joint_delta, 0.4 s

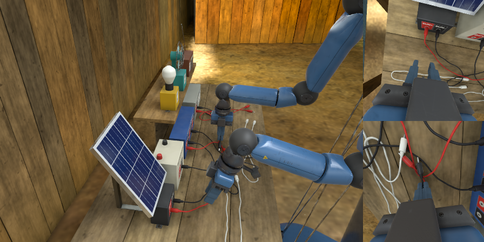R joints 5 11 81 4 -92 -94, 500 -235 34, 0 7 -100, 100 -1 0, 3. L joints 1 0 107 0 -87 -1, 511 224 124, 35 0 -94, 1 -100 0, 28. Torso joints 752. Base. Camera 484 860 769, 15 -84 -51, -98 -17 -1

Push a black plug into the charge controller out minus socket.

R567550457499487434497 B500500500
